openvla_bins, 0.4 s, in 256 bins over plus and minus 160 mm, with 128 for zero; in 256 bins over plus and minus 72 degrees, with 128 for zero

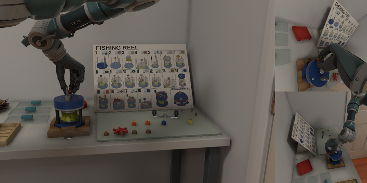R -238 -6 913, 0 97 25, 50 -22 84, 12, tips 15 33 125, 23 61 125, 6 60 125, -10 40 66, -21 39 59. Base. Camera 361, 1 -97 -26

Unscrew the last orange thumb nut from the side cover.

128 128 128 128 128 128 0 129 133 126 128 127 128 128 126 127 128 128 126 128 128 126 128 128 128
